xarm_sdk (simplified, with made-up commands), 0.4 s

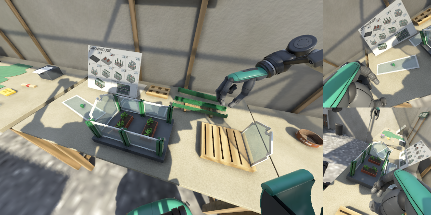R 363 -330 245, -23 27 -93, 52 85 11, 15, tips 15 32 124, 24 62 126, 6 62 125, -10 40 66, -21 39 60. L 520 440 318, 0 0 -100, -94 34 0, 19, tips 15 -23 124, 15 -70 125, 7 -44 74, -10 -40 66, -21 -39 59. Base. Head -14 37. Camera 141 -22 495, 69 -20 -69, -25 -97 3
right.set_servo_cartesian([362.9, -330.2, 245.3, 173.1, -19.7, 150.9])
right.set_gripper_position(128)
right.move_thumb(15.2, 32.2, 124.3)
right.move_index(23.7, 61.8, 125.7)
right.move_middle(6.1, 61.6, 125.0)
right.move_ring(-9.8, 40.0, 66.0)
right.move_little(-21.1, 38.9, 59.6)
left.set_servo_cartesian([519.8, 440.3, 318.1, -179.8, 0.0, -110.2])
left.set_gripper_position(168)
left.move_thumb(14.9, -23.0, 124.2)
left.move_index(15.3, -70.2, 125.0)
left.move_middle(6.5, -43.7, 74.2)
left.move_ring(-10.0, -40.3, 65.9)
left.move_little(-21.0, -39.1, 59.3)
base.move(0.0, 0.0, 0.0)
head.move(-14.4, 36.7)

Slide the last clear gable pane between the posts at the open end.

right.set_servo_cartesian([319.9, -421.2, 225.1, 172.5, -19.7, 152.4])
right.set_gripper_position(132)
right.move_thumb(15.0, 31.4, 124.4)
right.move_index(23.0, 62.4, 125.7)
right.move_middle(6.1, 61.3, 124.5)
right.move_ring(-9.8, 40.0, 65.9)
right.move_little(-20.9, 38.8, 59.7)
left.set_servo_cartesian([520.0, 440.3, 317.8, -179.8, 0.0, -110.2])
left.set_gripper_position(166)
left.move_thumb(15.1, -23.2, 123.7)
left.move_index(15.2, -70.2, 125.0)
left.move_middle(6.5, -43.8, 74.3)
left.move_ring(-10.1, -40.4, 66.0)
left.move_little(-20.4, -38.6, 59.0)
